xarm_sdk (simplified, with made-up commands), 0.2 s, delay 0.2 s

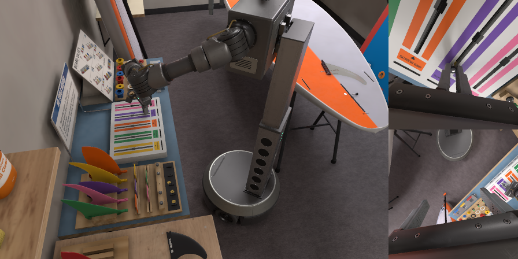R 302 -96 507, 0 0 -100, 0 100 0, 110. L 522 298 48, -1 0 -100, 88 -48 0, 13. Base. Camera -260 1163 1105, 33 -60 -73, -88 -47 -1
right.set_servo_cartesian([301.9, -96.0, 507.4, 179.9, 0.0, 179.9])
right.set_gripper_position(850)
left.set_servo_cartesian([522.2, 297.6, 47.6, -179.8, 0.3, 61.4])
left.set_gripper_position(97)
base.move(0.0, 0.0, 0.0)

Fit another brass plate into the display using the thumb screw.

right.set_servo_cartesian([302.0, -95.8, 507.4, 179.9, 0.0, 179.9])
left.set_servo_cartesian([506.8, 311.9, 77.4, -179.9, 0.2, 59.1])
left.set_gripper_position(0)
base.move(0.1, 0.0, 0.0)
